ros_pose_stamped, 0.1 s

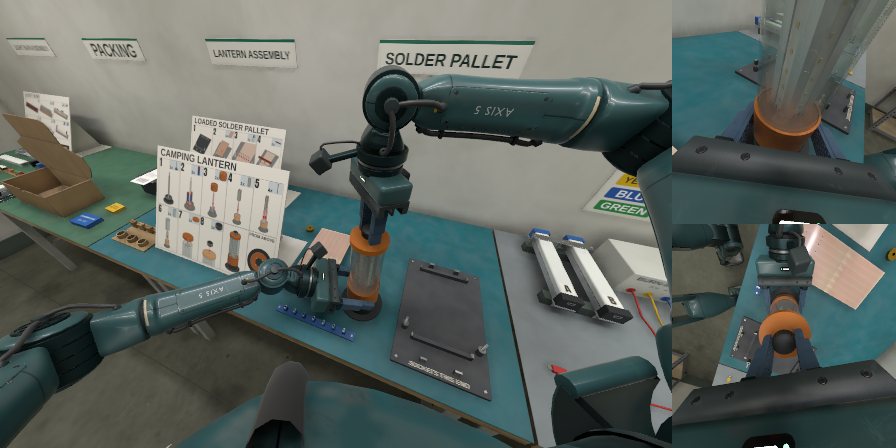R 393 -127 1013, 0 1 -100, 99 13 0, 29. L 394 -133 832, -10 -94 -32, -99 11 -1, 70. Base. Camera 113 -15 1278, 75 -14 -64, -18 -98 0
right_pose: {position: {x: 0.3935, y: -0.1271, z: 1.0131}, orientation: {x: -0.659, y: -0.752, z: -0.004, w: 0.006}}
right_gripper: {position: 0.0291}
left_pose: {position: {x: 0.3938, y: -0.1328, z: 0.8316}, orientation: {x: 0.542, y: -0.606, z: 0.391, w: 0.431}}
left_gripper: {position: 0.0699}
base: {forward: 0.0000, left: 0.0000, turn_left: 0.000}

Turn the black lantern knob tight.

right_pose: {position: {x: 0.3933, y: -0.1271, z: 1.0131}, orientation: {x: -0.828, y: -0.561, z: 0.001, w: 0.007}}
right_gripper: {position: 0.0250}
left_pose: {position: {x: 0.3939, y: -0.1328, z: 0.8316}, orientation: {x: 0.542, y: -0.606, z: 0.392, w: 0.431}}
left_gripper: {position: 0.0601}
base: {forward: 0.0001, left: 0.0001, turn_left: 0.000}
